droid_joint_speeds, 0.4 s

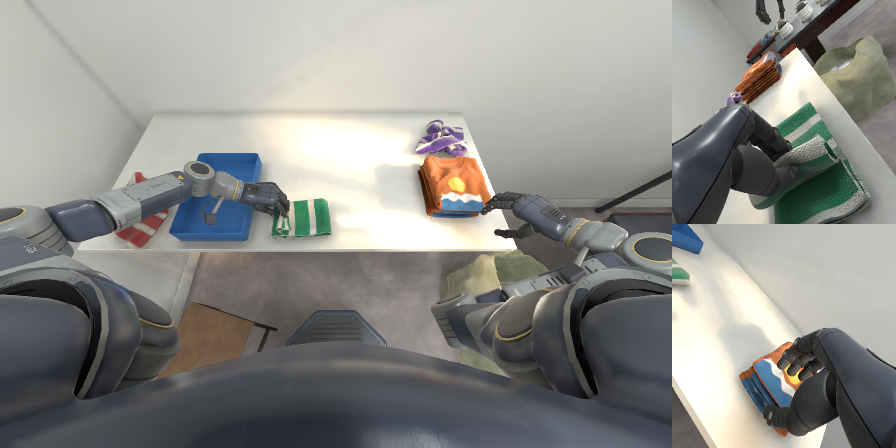R joints 47 19 22 105 60 -115 -67, 364 -392 178, 32 19 -93, 81 46 37, 44, tips 15 17 124, 21 76 126, 4 77 126, -13 77 122, -27 79 109. L joints 57 74 -116 73 -32 55 75, 452 168 66, 2 -34 -94, -3 94 -34, 5, tips 15 -34 125, 21 -54 127, 3 -53 127, -13 -48 122, -28 -49 110. Torso joints 623. Base. Head 0 62. Camera 97 0 665, 47 0 -88, 0 -100 0

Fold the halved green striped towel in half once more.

[0.00, 0.00, 0.00, 0.00, 0.00, 0.00, 0.00, 0.54, 0.000, 0.000, 0.000, 0.000, 0.000, 0.000, 0.000, 0.000, 0.000, 0.000, 0.000, 0.000, 0.000, 0.000, 0.000, -0.17, 0.30, 0.01, 0.37, -0.02, -0.32, 0.42, 1.00, 0.000, 0.000, 0.000, 0.000, 0.000, 0.000, 0.000, 0.000, 0.000, 0.000, 0.000, 0.000, 0.000, 0.000, 0.000, 0.000, 0.000, 0.000, 0.000, 0.00, 0.00]
